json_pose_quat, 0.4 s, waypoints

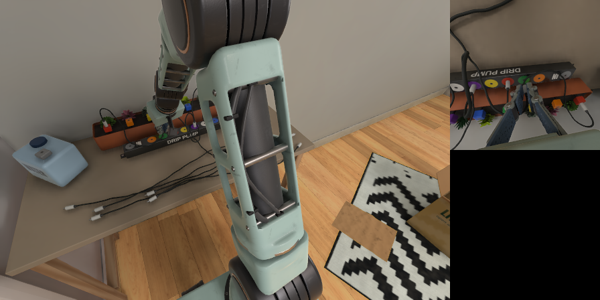R 620 57 866, 52 13 -84, -23 97 0, 11. Base. Camera -7 100 1347, 63 -30 -71, -43 -90 0
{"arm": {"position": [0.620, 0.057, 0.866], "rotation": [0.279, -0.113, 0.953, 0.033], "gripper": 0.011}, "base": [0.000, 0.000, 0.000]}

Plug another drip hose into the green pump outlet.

{"arm": {"position": [0.621, 0.057, 0.866], "gripper": 0.000}}
